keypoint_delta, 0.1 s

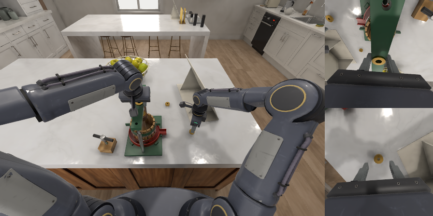R 180 615 427, 0 100 0, 32 0 95, 58. L -103 413 409, -1 91 40, -100 0 -2, 40. Base. Head 0 47. Camera 682, 0 73 68, 100 0 0

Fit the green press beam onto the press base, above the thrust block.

R500500500 L501508499539500502460500500 B500500500 E500500
